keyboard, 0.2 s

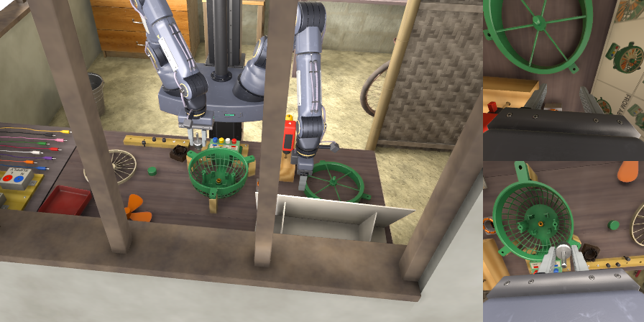R -136 923 1087, 0 100 0, -99 0 10, 31. L 216 993 981, 0 100 0, -10 0 -99, 65. Base. Camera 1085, 1 68 73, 100 -1 0

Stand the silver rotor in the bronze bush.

R> d36 f10 s24 x8
